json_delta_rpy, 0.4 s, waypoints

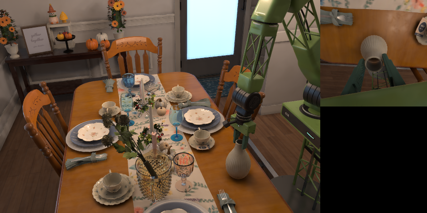R 559 160 939, 3 2 -100, 31 -95 -1, 45. Camera 1071 1149 1772, -13 -86 -50, -98 18 -4

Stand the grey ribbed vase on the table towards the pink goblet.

{"arm": {"position": {"x": 1.8, "y": -0.5, "z": 20.9}, "rotation": {"roll": -0.4, "pitch": -0.2, "yaw": 0.0}, "grip": 0.94}}
